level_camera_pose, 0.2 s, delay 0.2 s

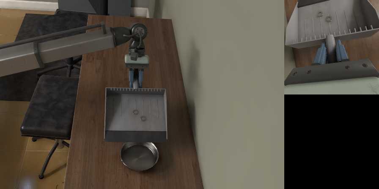R 56 929 1010, 3 87 -49, -100 1 -5, 26. Camera 1093, 6 70 72, 100 -9 0
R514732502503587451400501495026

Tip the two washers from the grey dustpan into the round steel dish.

R515718492502598478400501497000
